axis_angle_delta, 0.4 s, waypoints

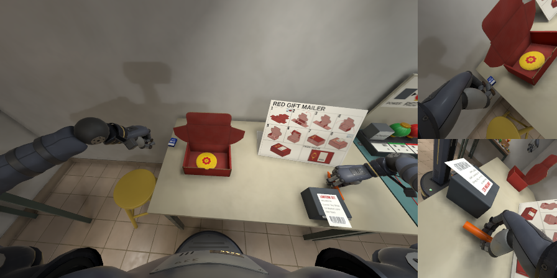R 378 -589 803, 0 0 -100, 6 100 0, 16, tips 15 30 124, 24 61 125, 6 61 125, -10 40 59, -21 40 54. L 471 253 976, 0 0 -100, -92 40 0, 0, tips 34 -65 102, 21 -42 64, 5 -40 64, -10 -37 59, -22 -37 55. Base. Head 0 50. Camera 128 0 1442, 64 0 -77, 0 -100 0

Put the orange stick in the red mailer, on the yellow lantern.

right position: 0.2 0.7 7.9; rotation: 0.08 -0.11 -0.99 1.0; gripper: 0.1; thumb: 0.1 1.4 -0.4; index: -0.1 -0.7 -0.2; middle: 0.0 -0.7 -0.3; ring: 0.0 0.1 -0.2; little: 0.0 0.1 -0.2
left position: 0.0 0.0 0.0; thumb: -0.1 0.0 -0.1; index: 0.0 0.0 0.0; middle: 0.0 0.0 0.0; ring: 0.0 0.0 0.0; little: 0.1 0.0 0.0
base: 0.0 0.0 0.0
head: 0.1 -0.1
